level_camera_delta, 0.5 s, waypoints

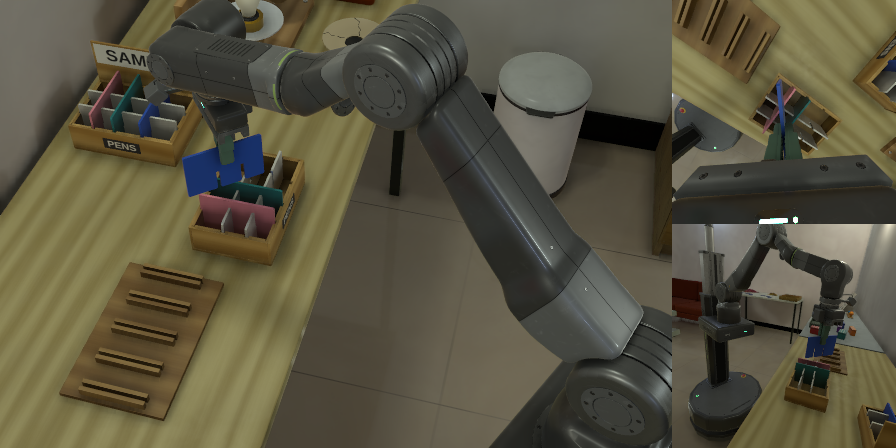R -163 937 977, 0 100 0, -43 0 90, 3. Base. Camera 1119, 0 75 67, 100 -1 0

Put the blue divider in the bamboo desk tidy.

R536503570500573500497 B500500500
